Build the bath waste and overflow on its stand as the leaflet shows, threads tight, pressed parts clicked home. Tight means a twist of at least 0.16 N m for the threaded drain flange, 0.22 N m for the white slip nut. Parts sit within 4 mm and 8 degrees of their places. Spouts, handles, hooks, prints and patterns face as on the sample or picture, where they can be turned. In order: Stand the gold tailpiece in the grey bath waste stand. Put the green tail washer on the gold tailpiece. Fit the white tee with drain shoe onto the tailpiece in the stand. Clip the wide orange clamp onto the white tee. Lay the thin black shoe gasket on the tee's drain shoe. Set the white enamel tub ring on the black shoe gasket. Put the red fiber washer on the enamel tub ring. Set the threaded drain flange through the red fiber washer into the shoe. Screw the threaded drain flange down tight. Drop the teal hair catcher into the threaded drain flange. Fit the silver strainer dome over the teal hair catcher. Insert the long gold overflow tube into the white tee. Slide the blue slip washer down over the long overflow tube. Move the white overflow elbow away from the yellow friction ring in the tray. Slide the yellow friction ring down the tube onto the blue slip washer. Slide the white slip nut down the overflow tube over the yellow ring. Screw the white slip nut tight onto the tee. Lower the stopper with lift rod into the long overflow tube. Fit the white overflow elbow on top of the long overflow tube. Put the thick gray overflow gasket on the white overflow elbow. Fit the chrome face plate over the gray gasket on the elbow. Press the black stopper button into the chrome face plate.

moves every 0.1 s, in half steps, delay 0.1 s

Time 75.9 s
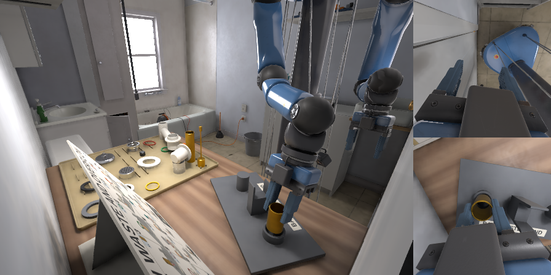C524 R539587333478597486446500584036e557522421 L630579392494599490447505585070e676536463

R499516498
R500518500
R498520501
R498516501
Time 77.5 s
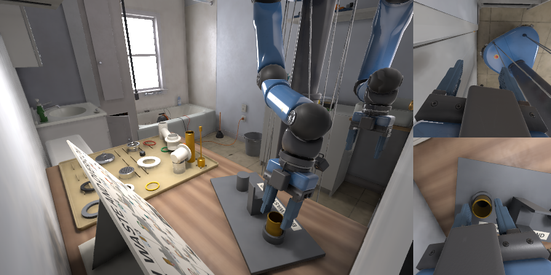C524 R539589333479597487446500584046e556521420 L630579392494599490447505585070e676536463

R434460515504506499500
R406468529506508498514
R396476541506508498500
R396482551506508498500
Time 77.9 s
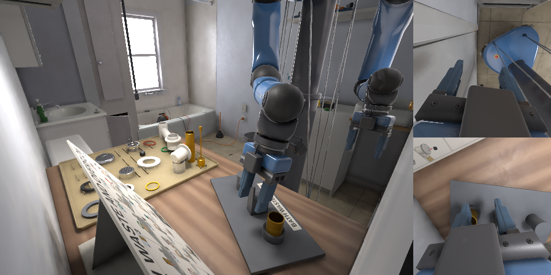C524 R522580338480597491450498587049e550522421 L630579392494599490447505585070e676536463

R399484559506508495500
R403486564505508496500
R406490569505508496500
R408492575505508496500
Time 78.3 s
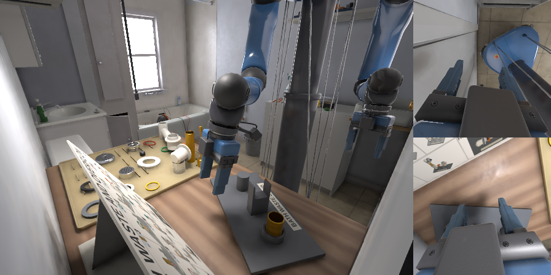C524 R500577351482598496455496589060e541524427 L630579392494599490447505585070e676536463

R412492579505508496500
R417494583505508496500
R421496588505508496500
R425496590502506496500
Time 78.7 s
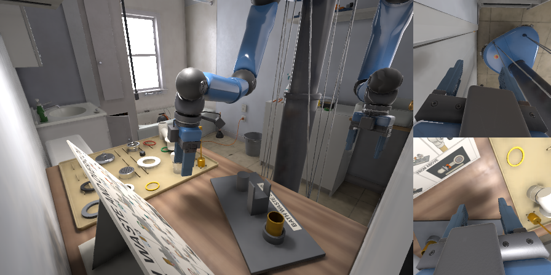C524 R480576369486599500461495592060e534526434 L630579392494599490447505585070e676536463

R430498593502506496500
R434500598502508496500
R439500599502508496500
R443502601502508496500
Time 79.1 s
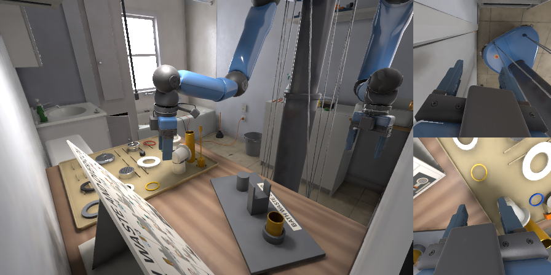C524 R465575391489599501466495594060e528528443 L630579392494599490447505585070e676536463

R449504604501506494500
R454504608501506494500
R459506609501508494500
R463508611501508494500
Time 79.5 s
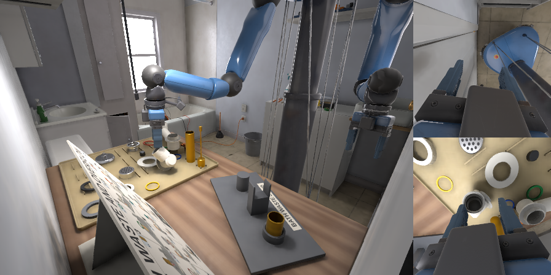C524 R453576414494600502470496595060e525530453 L630579392494599490447505585070e676536463

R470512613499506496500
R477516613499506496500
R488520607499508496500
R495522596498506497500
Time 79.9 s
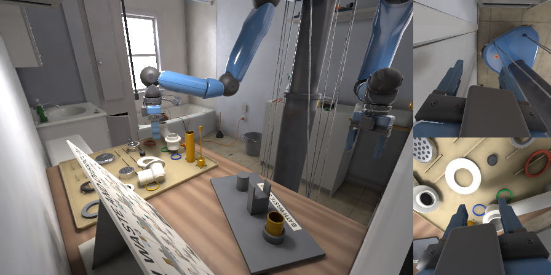C524 R447579439498600501475499597060e524532462 L630579392494599490447505585070e676536463

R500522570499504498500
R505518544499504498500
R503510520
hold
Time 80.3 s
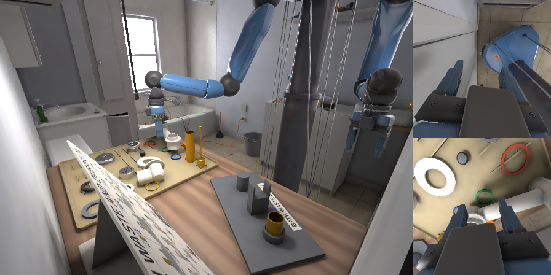C524 R448584453500600499479501598060e526533468 L630579392494599490447505585070e676536463

hold
hold
hold
R502512499
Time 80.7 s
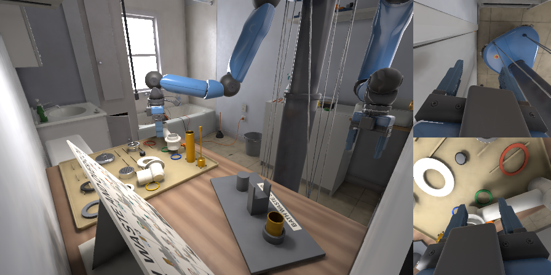C524 R448584453500600499479501598060e526533469 L630579392494599490447505585070e676536463

R502526499502498499500
R500534500
R500534500500498500500
R500536500
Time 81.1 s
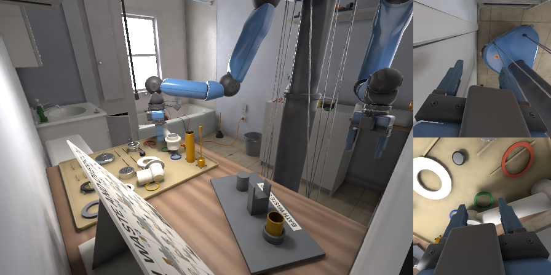C524 R448590453500600500478500597060e526533468 L630579392494599490447505585070e676536463

R500538500
R500536500
R500534500
R500532500
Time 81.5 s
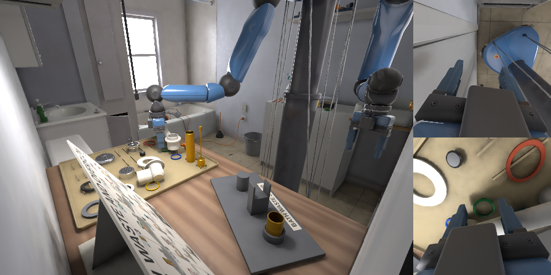C524 R448598453501600500477500597060e526533468 L630579392494599490447505585070e676536463

R500528500
R500520500
R500512500501500502460
R500506500501500502460
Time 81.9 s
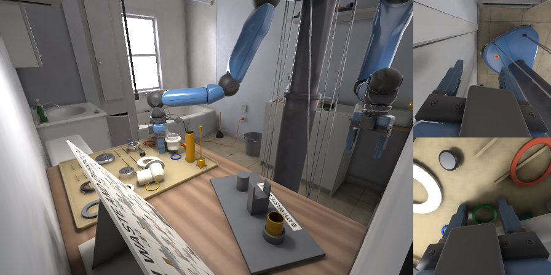C524 R448604453500600500477500597060e525533468 L630579392494599490447505585070e676536463

R500502500500500500460
hold
hold
R501498502500500500460
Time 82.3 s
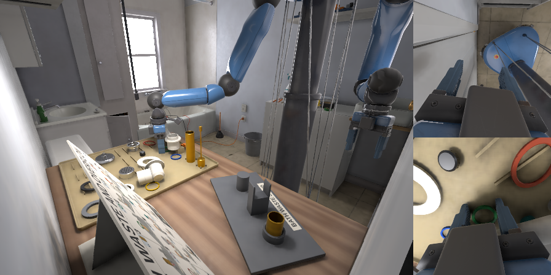C524 R448605453500600500477500597047e525533468 L630579392494599490447505585070e676536463

R500498500500500500490
R494492499500500500490
R486486501500500500490
R472488503
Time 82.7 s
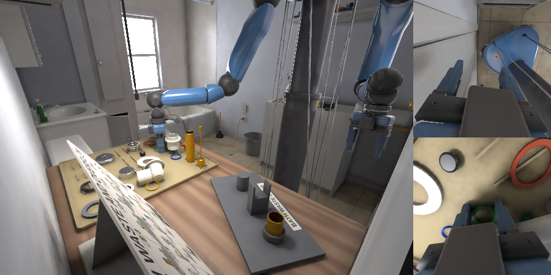C524 R447603453500600500477500597046e525533468 L630579392494599490447505585070e676536463

R465488504
R472472503
R486452501500500503500
R497432492497502512500
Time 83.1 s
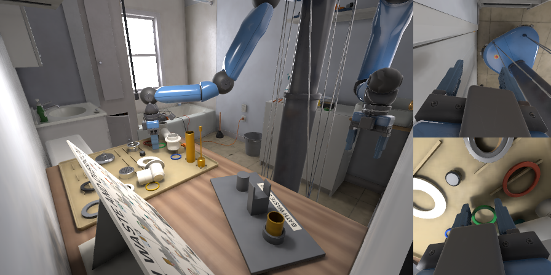C524 R440598454500600500477500597046e519530468 L629579392494599490447505585070e676536463

R510420483495506519500
R520410470495510519500
R530404457493514518500
R539410445491516514500
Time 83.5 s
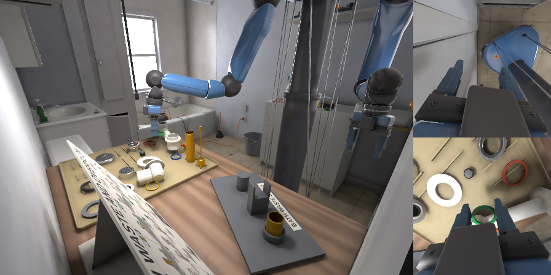C524 R443580449486599497483501599046e527533468 L630579392494599490447505585070e676536463

R544420436490516513500
R550430427487518510500
R556438422485520506500
R563446417482522503500
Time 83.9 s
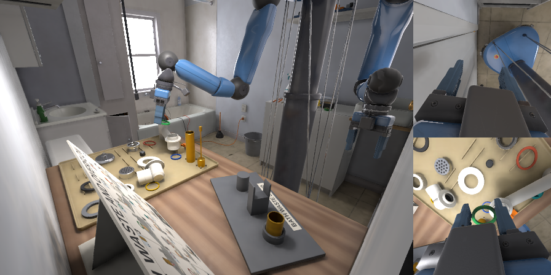C524 R453562434476597491496508600046e535536466 L630579392494599490447505585070e676536463

R565454413480524503500
R568464411480524500500
R570470410479526496500
R571478408480528490500
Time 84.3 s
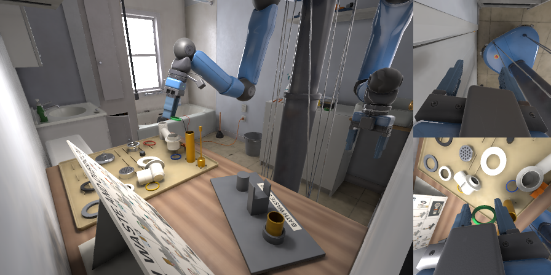C524 R468553415472594482514522597046e542537464 L630579392494599490447505585070e676536463

R571484408482528486500
R570490407484528485500
R573496407484528485500
R575502408485528484500
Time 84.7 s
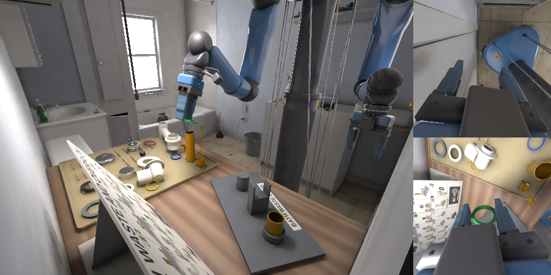C524 R483549395476594476537532587046e544537459 L630579392494599490447505585070e676536463

R574506409487528482500
R573512407490526483500
R572518410491526482500
R572526413497524482500
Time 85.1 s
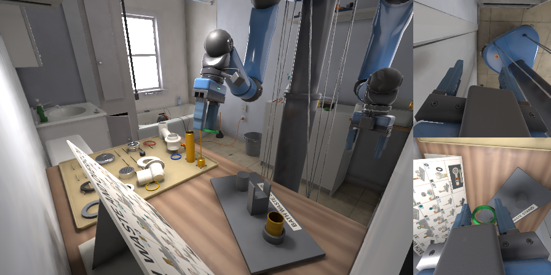C524 R500551375483594472558533575046e545536452 L630579392494599490447505585070e676536463

R572534416503522480500
R570540417507520482500
R568548421511518484500
R564558426512518486500
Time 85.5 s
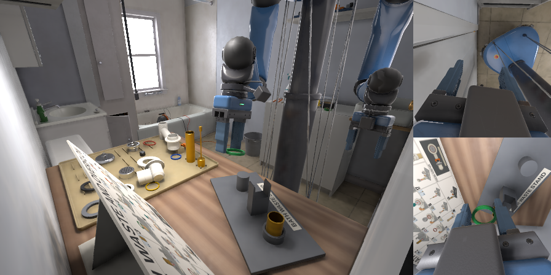C524 R515559356491597478574522564046e546532441 L630579392494599490447505585070e676536463

R559566432513516488500
R550572444516514491500
R540572457515512494500
R527558472515508494500
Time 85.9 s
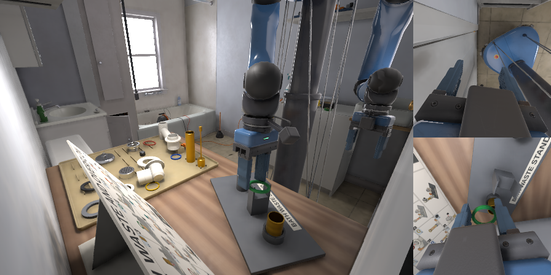C524 R528574342497599490582508557046e548525427 L630579392494599490447505585070e676536463

R515540486516506495500
R506520495510502497500
hold
R501500502
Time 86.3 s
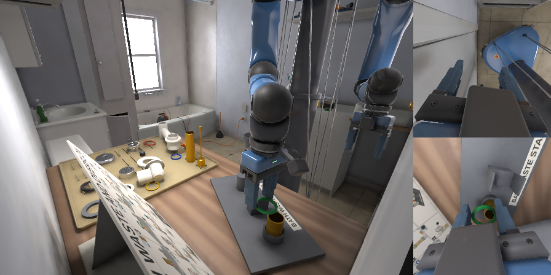C524 R531582339500600500584500554046e547519418 L630579392494599490447505585070e676536463

hold
R503500500
R512504496502500499500
R524512492
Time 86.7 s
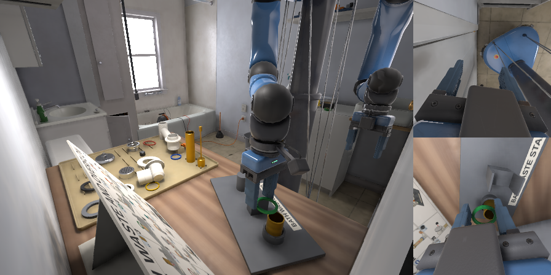C524 R531582340500600500584500554046e548519418 L630579392494599490447505585070e676536463

R528516491
R524518492
R512518496
R504518499
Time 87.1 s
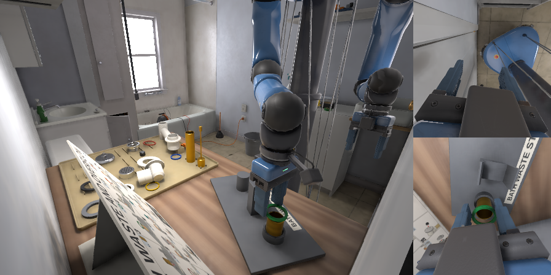C524 R537586338500600500584500554046e549517416 L630579392494599490447505585070e676536463

R501518502
R500518500
R500522500
R500530503
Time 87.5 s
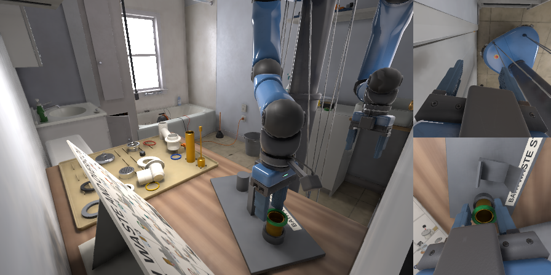C524 R537589337500600500584500554046e549517415 L630579392494599490447505585070e676536463

R500532503
R501532502
R501528502
R500522503
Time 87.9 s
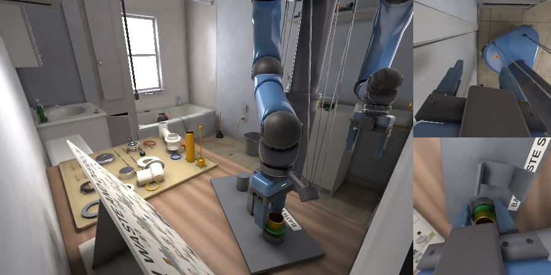C524 R537595337500600500584500554046e549515414 L630579392494599490447505585070e676536463

R500518503
R501516502
hold
hold
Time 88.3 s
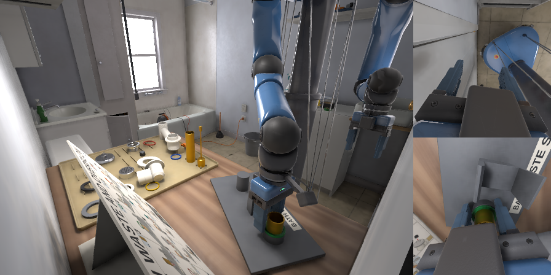C524 R537598337500600500584500554046e549514412 L630579392494599490447505585070e676536463

hold
R500504503
R498500501501500502510
hold
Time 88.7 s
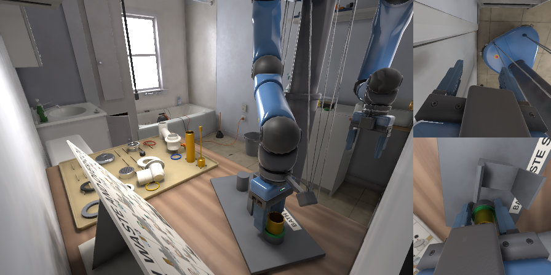C524 R537598337500600500584500554046e549514413 L630579392494599490447505585070e676536463

hold
hold
hold
R500498500
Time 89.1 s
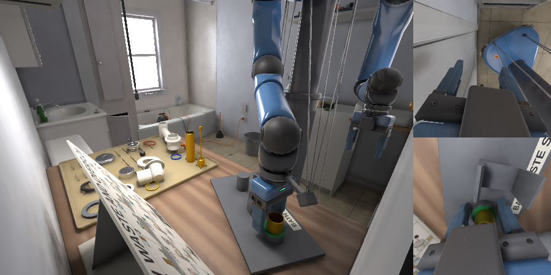C524 R536598337500600500584500554056e549514413 L630579392494599490447505585070e676536463

R500496500
R501482502
R500466503497500500500
R495452504487500502500
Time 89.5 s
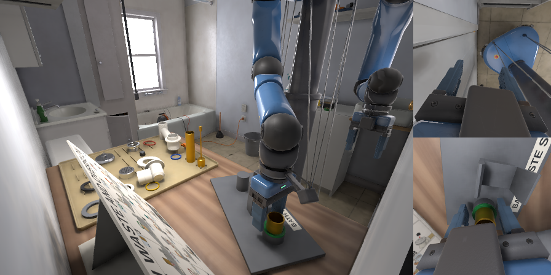C524 R536595337500600500584500554056e549515413 L630579392494599490447505585070e676536463

R492442503478502504500
R489432508475502507500
R484414515473502508500
R478400524473502508500
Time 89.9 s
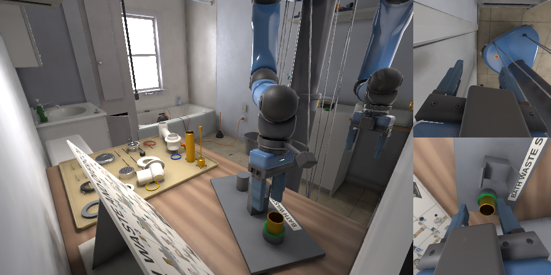C524 R535581339496598483584512552056e551525426 L630579392494599490447505585070e676536463

R473396533476502508500
R466400541479502509500
R459404549482502509500
R455410557484504512495
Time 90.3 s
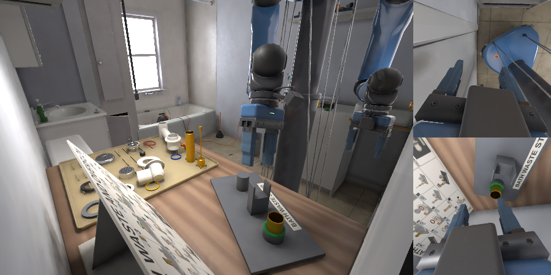C524 R528558347490593465584527548056e551532438 L630579392494599490447505585070e676536463

R451416565485506514500
R448424570488506514500
R442432576488506517500
R439440582489508518500
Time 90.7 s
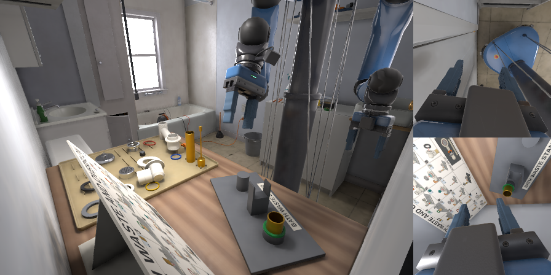C524 R517540362479587456582540541051e551535448 L630579392494599490447505585070e676536463

R435448587490510523500
R432456589491512524500
R430468593498512524500
R431476598507514522500
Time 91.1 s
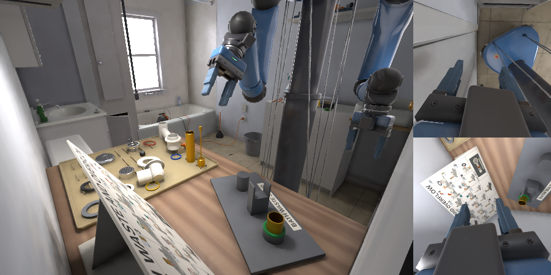C524 R503529381462579452577556531051e552538459 L630579392494599490447505585070e676536463

R431486600513516520500
R429496602516516518500
R430508603519516515500
R432516602524516512500
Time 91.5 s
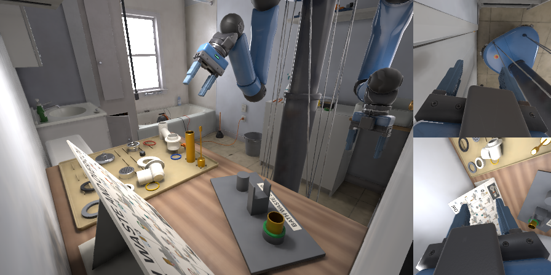C524 R488527403446576464571564529051e554539467 L630579392494599490447505585070e676536463

R435528602529514505500
R437538603533514500500
R439546599529514498500
R443556594526512498500
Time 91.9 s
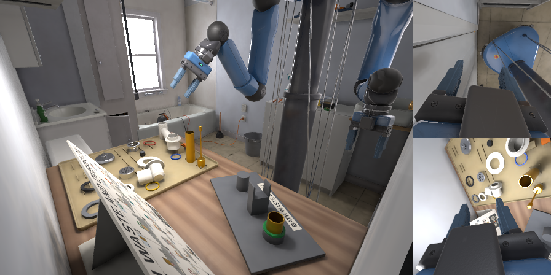C524 R474533426441580486573559535051e555540471 L630579392494599490447505585070e676536463

R446566588525510493500
R453574583526508488500
R458584577524506482500
R463592571522506476500
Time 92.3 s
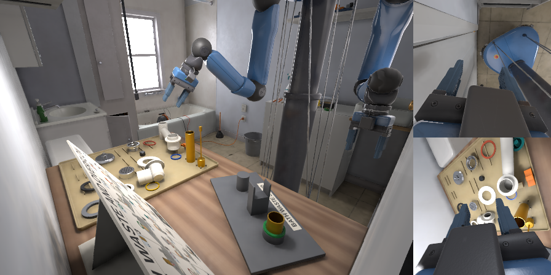C524 R463549445447585505579547540051e556540473 L630579392494599490447505585070e676536463

R469598561518506471500
R476602551516504465500
R484600542514502462500
R491590532511502462500
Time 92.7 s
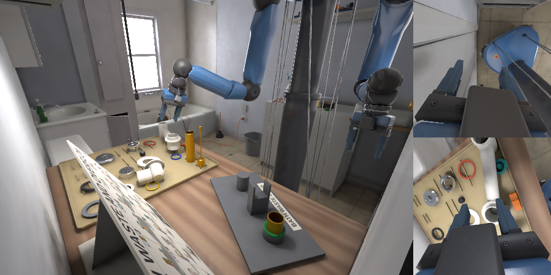C524 R457571457469593519589521542051e549539471 L630579392494599490447505585070e676536463

R496566521507500470500
R498540514504500479500
R500518507
R501504502
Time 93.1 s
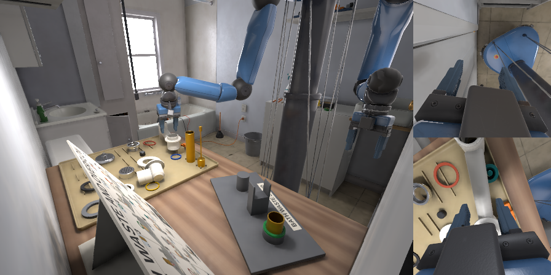C524 R456584462489597523591500542051e539537469 L629579392494599490447505585070e676536463

hold
R500498500500500500500
R499502498
R499514498
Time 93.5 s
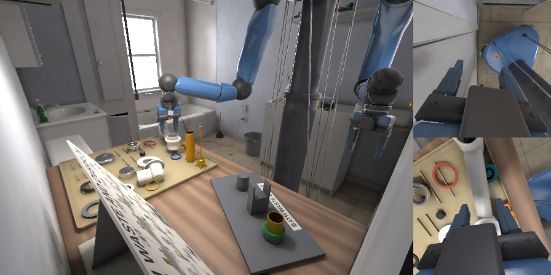C524 R456584462489597523591500542051e539537469 L630579392494599490447505585070e676536463

R499522498
R502528499
R502530499
R500528500
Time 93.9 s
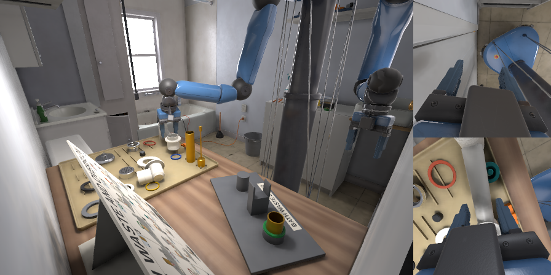C524 R456589461489597523591500542051e539537469 L630579392494599490447505585070e676536463

R500524500
R500520500
R500514500500500500460
R500506500500500500460
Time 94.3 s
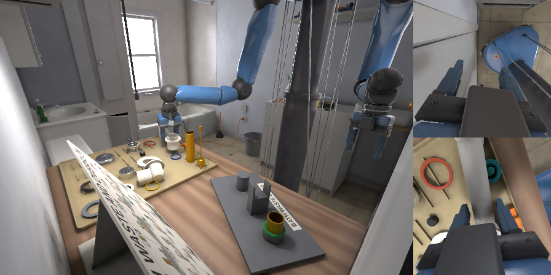C524 R456595461489597523591500541051e539537469 L630579392494599490447505585070e676536463

R500500500500500500460
hold
hold
R500500500500500500463
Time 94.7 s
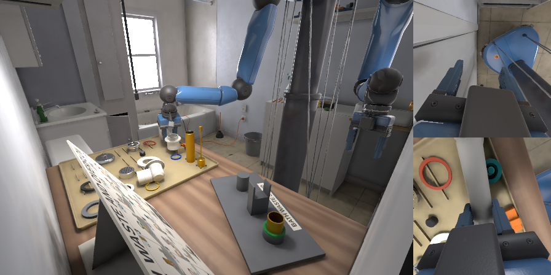C524 R456595461490597524591500541037e539537469 L630579392494599490447505585070e676536463

R500496500
R500486500
R500472500500498503500
R500454497499494508500
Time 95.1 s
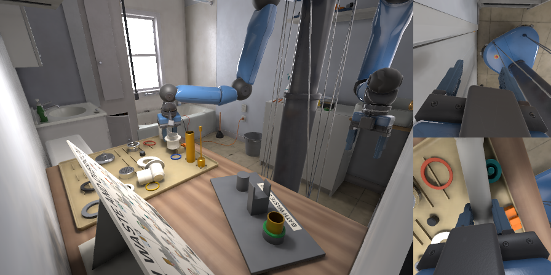C524 R456593461489597523591500542037e539537469 L629579392494599490447505585070e676536463

R501436492498490514500
R507416480498478517500
R516406465498466517500
R525406451497458512500
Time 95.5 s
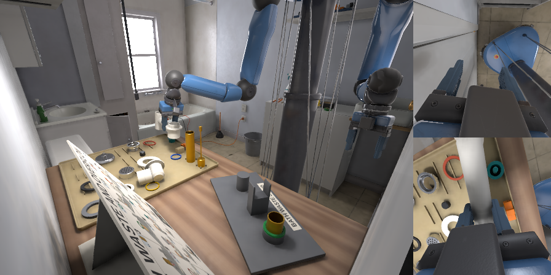C524 R457577458476595519584511553037e545538470 L629579392494599490447505585070e676536463

R531412439497452510500
R537424429499446508500
R540436424499440506500
R542448423502438503500
